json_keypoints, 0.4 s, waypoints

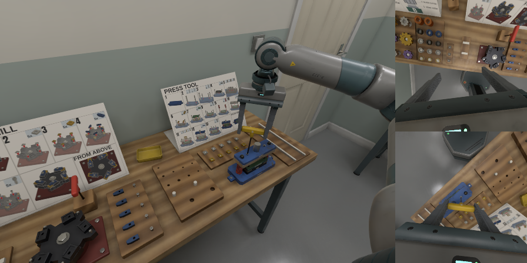R 519 -406 1034, -1 0 -100, 66 75 0, 77. L 391 402 1125, 0 0 -100, 41 -91 0, 128. Base. Camera 133 -34 1418, 73 -31 -61, -39 -92 0
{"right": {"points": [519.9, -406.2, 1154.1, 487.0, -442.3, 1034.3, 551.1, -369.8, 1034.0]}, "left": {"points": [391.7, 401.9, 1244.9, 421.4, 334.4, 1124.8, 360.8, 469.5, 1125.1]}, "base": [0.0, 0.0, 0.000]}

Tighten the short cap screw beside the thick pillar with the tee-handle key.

{"right": {"points": [519.3, -406.6, 1151.5, 480.1, -425.1, 1031.5, 559.0, -388.9, 1031.6]}, "left": {"points": [391.6, 401.4, 1245.2, 421.5, 334.1, 1125.0, 360.9, 469.1, 1125.4]}, "base": [0.0, -0.1, 0.000]}
